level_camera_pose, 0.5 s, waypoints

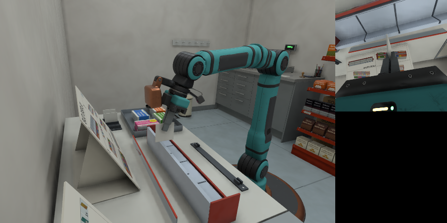R -1 283 651, -33 93 -14, 39 0 -92, 2. Base. Camera 455, 1 33 94, 100 -3 0
R500571413467593486539500408002 B500500500

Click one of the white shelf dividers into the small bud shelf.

R526575381467593486539500408000
